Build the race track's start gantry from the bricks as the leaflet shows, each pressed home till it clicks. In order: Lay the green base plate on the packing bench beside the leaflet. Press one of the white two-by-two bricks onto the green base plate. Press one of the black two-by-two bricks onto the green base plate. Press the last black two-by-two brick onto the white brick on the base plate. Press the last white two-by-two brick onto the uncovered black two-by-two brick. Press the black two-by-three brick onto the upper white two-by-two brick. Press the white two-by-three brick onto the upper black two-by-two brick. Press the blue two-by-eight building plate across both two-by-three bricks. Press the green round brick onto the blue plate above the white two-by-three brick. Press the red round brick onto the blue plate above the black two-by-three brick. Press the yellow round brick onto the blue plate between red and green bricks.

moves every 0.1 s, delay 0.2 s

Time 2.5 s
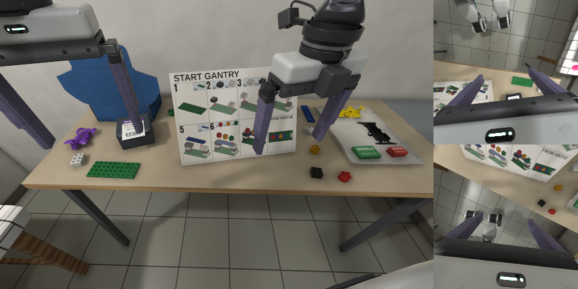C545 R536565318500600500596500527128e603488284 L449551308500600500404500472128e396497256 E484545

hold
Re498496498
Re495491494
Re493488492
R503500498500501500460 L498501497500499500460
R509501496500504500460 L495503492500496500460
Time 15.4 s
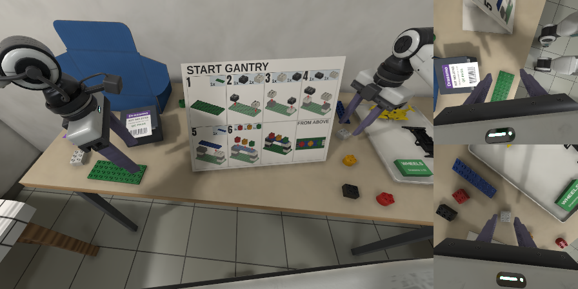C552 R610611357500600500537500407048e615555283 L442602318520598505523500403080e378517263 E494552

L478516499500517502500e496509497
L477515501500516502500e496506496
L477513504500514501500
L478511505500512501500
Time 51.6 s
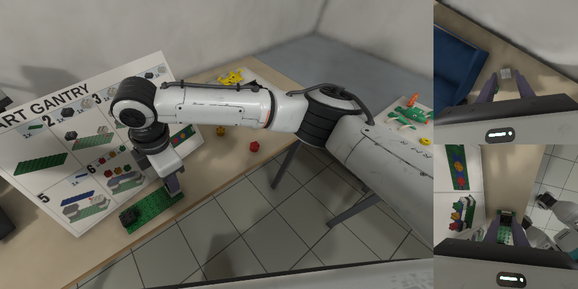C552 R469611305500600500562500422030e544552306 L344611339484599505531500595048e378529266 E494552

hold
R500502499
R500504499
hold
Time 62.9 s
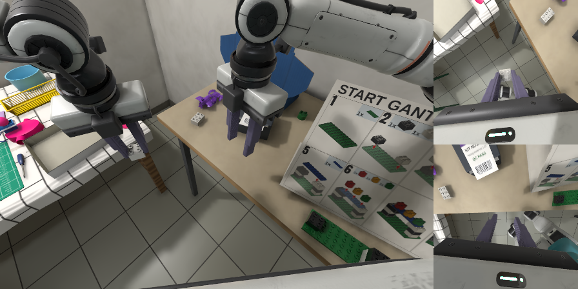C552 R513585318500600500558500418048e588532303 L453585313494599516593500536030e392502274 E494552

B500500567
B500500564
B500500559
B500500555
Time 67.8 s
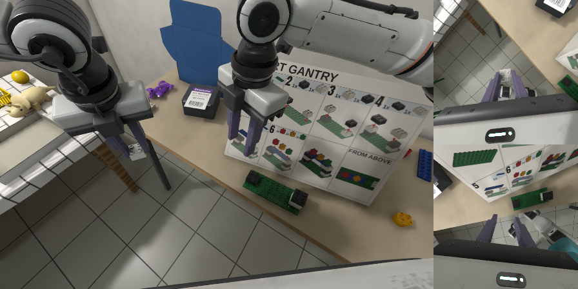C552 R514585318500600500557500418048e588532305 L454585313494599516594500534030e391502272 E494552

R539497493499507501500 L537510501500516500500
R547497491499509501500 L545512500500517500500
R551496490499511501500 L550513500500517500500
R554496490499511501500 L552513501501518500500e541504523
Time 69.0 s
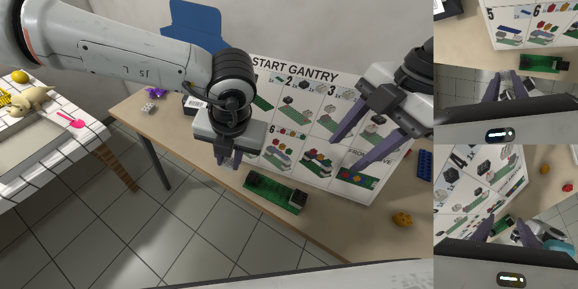C552 R575580307493600499516500401064e634533256 L512601314506599516593501463030e439514295 E494552

R553496491500511501500 L522517500501508499500
R551496491500511500500 L510516500
R549496493500511500500e503501471 L503513500
R543497497500509501500 L500507500
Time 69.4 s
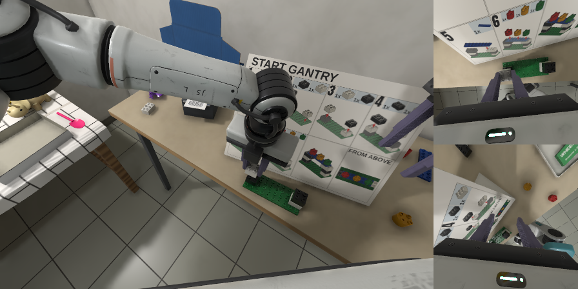C552 R598579303490600500500500400064e637531236 L525608314508599515585501448030e449520296 E494552

R535499503500508501500
R527505514499509500500
R521510525500509500500
R520517535500510500500
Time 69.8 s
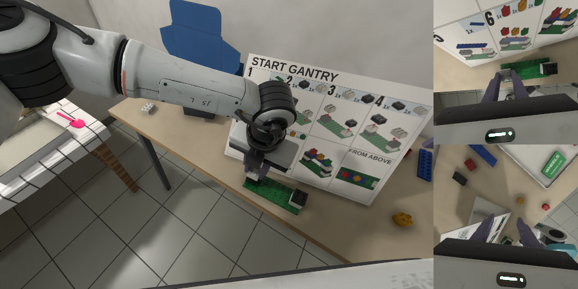C552 R616578303489599502485500401064e638531232 L526611314508598515585501448030e449521296 E494552

R521523541501512501500
R520527544501513501500
R519528544501513500500
R517529544501512500500
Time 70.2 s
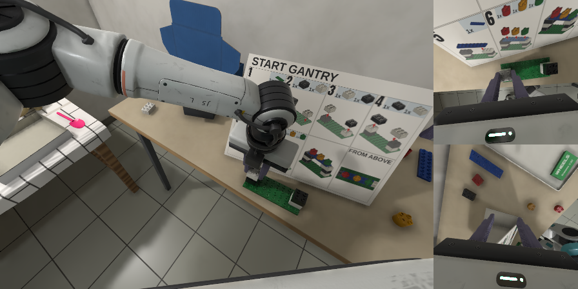C552 R625586319487599503469499405064e637533244 L525611314508598515586501448030e449521296 E494552

R516530544502512500500
R515531542502512500500
R514529539502511500500e486508535
R511524533502509500500e486506531
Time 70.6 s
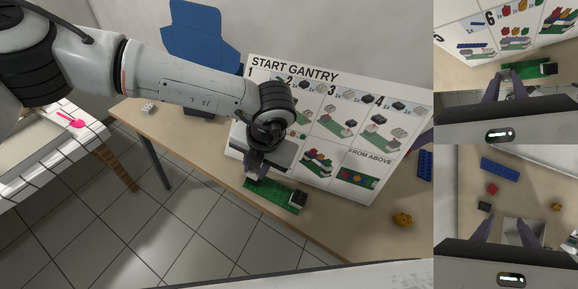C552 R632599337486599506452499412064e632536261 L525611314508598515586501448030e449520296 E494552

R508520527501507500500e485506526
R506514520501505500500e488504520
R504509513501503500500e492503512
R502504507501502500500
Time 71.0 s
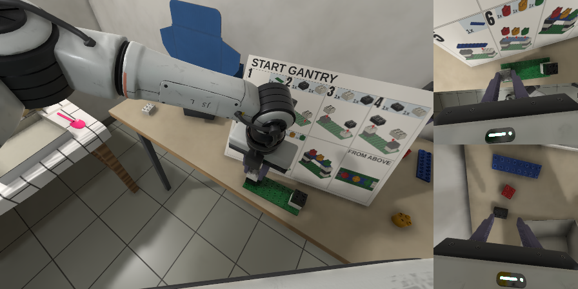C552 R637610351486599509441499419064e626539273 L525611314508598515586501448030e449521296 E494552

hold
hold
hold
L500502500
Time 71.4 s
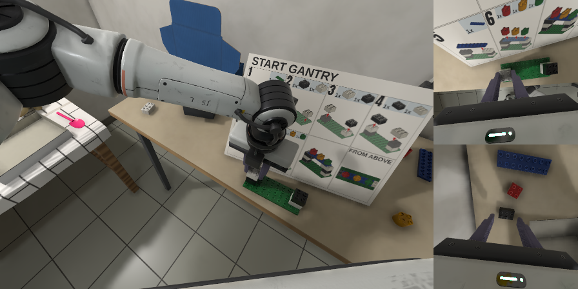C552 R638610353486599510440499420064e625539275 L525610314508598515586501448030e449520296 E494552

L500503499
hold
hold
hold
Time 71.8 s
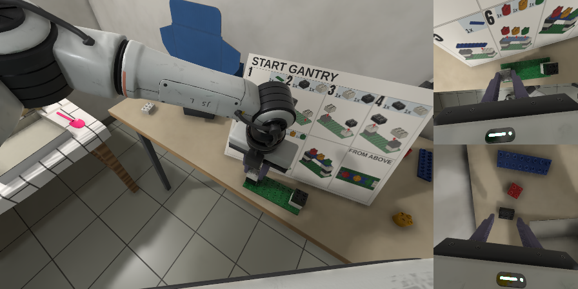C552 R638610353486599510440499420064e625539275 L525611314508599515586501448030e449521296 E494552

hold
L500500499
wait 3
L500500501
hold
hold
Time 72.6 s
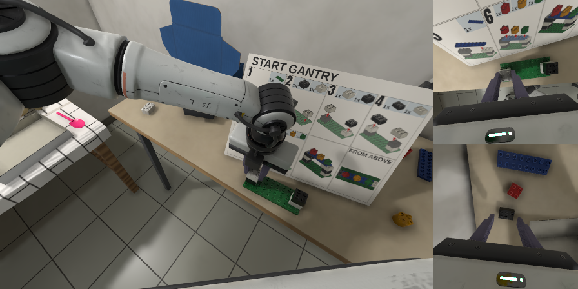C552 R638610353486599510440499420064e625539275 L525611313508598515586501448030e449521296 E494552

hold
L500503500
L500505500
L501507500
R500501500 L500508500
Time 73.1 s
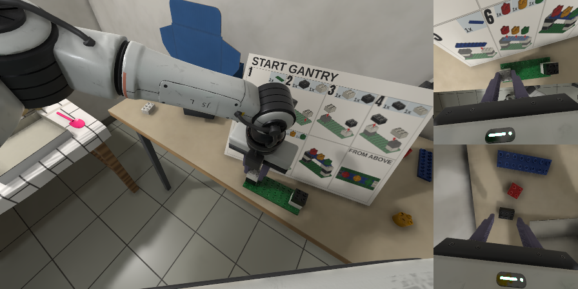C552 R638610353486599510440499420064e625539275 L525612314508599515586501448030e449521296 E494552

R500507499500501500500 L500510500
R500513499500502499500 L500510500
R500516500 L500511500
R500517501 L500510500
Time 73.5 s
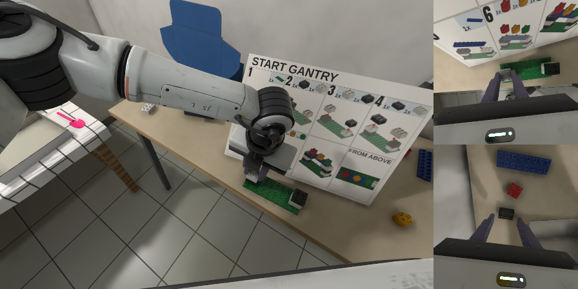C552 R638612353487599510439500421064e625540274 L526613314508598515586501448030e449522297 E494552

R500514501 L500506500
R500510501 L500502500
L500501500
R500501500
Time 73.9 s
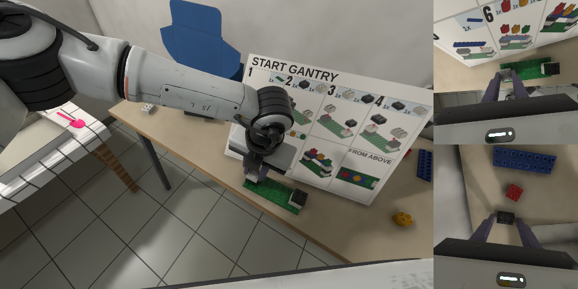C552 R638619353487599510438500421064e625542274 L525613314508599515586501448030e449522296 E494552

R500500500500500500460 L500501500500500500500
R500500500500500500460
R500500500500500500460
hold
R500500500500500500460
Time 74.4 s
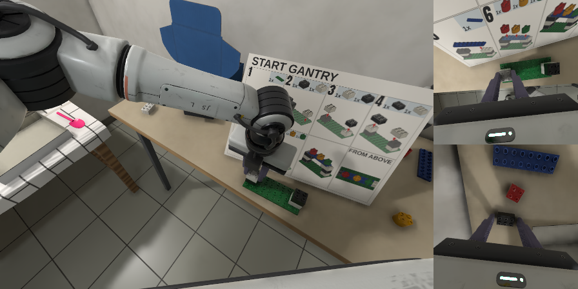C552 R637619353487599510438500421056e625542274 L525613314508599515586501448030e449522296 E494552

hold
hold
hold
R500493498 L500501500500500500518
R499484496500499500500
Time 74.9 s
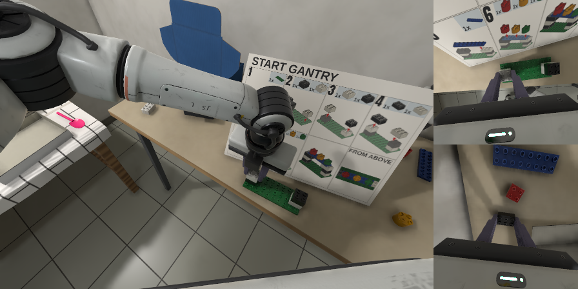C552 R637619352487599510438500421046e625542274 L525613314508599515586501448030e449522296 E494552

R495475488500495500500
R491469479500491500500
R489464472500488501500
R487460468499487501500 L501498500
